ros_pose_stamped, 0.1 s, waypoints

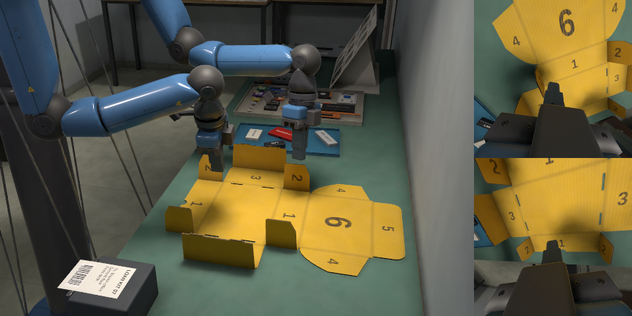R 399 -45 124, 0 24 -97, 2 -97 -24, 0. L 573 62 119, 1 -20 -98, -46 -87 18, 0. Base. Camera 697 -961 657, -23 85 -47, 97 25 -2
right_pose: {position: {x: 0.3993, y: -0.0448, z: 0.1237}, orientation: {x: -0.993, y: -0.007, z: -0.002, w: 0.121}}
right_gripper: {position: 0.0000}
left_pose: {position: {x: 0.5727, y: 0.0618, z: 0.1192}, orientation: {x: 0.967, y: -0.234, z: 0.029, w: 0.098}}
left_gripper: {position: 0.0000}
base: {forward: 0.0000, left: 0.0000, turn_left: 0.000}

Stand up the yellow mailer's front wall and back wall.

right_pose: {position: {x: 0.3197, y: 0.0144, z: 0.1098}, orientation: {x: -0.992, y: -0.008, z: 0.000, w: 0.126}}
left_pose: {position: {x: 0.5834, y: 0.0741, z: 0.1223}, orientation: {x: 0.925, y: -0.373, z: 0.047, w: 0.049}}
left_gripper: {position: 0.0004}
base: {forward: 0.0002, left: 0.0002, turn_left: 0.000}
